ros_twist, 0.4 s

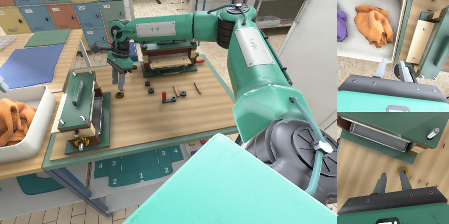R 661 -286 103, 1 32 -95, 100 -1 0, 35. L 706 46 239, 1 0 -100, -51 -86 0, 34. Base. Head -44 47. Camera 114 -56 533, 49 -47 -74, -69 -72 0

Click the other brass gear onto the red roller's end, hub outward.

right_twist: {linear: {x: 0.061, y: -0.073, z: -0.058}, angular: {x: 0.39, y: -0.03, z: -0.30}}
right_gripper: {position: 0.035}
left_twist: {linear: {x: 0.000, y: -0.001, z: 0.000}, angular: {x: 0.00, y: 0.00, z: 0.00}}
left_gripper: {position: 0.034}
cmd_vel: {linear: {x: 0.000, y: 0.000}, angular: {z: 0.000}}
head: {pan: 0.00, tilt: 0.00}
